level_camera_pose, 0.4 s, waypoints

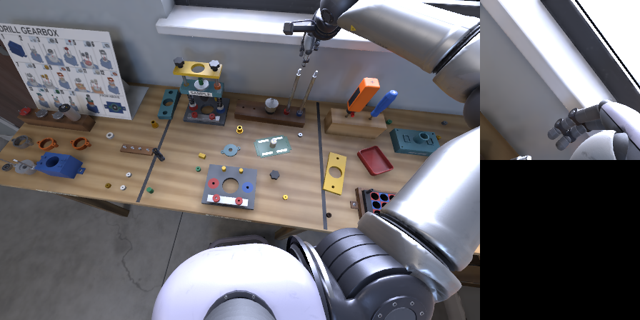R 184 348 509, 0 100 1, 15 -1 99, 30, tips 12 18 105, 20 61 106, 5 60 105, -8 34 56. Base. Head -6 63. Camera 617, 0 89 46, 100 1 0
R546587377500600501515499599030t500500500i500500500m500500500r500500500 B500500500 E500500

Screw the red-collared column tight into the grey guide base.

R545587378501600500515499599030r500500499 B497491509 E501499
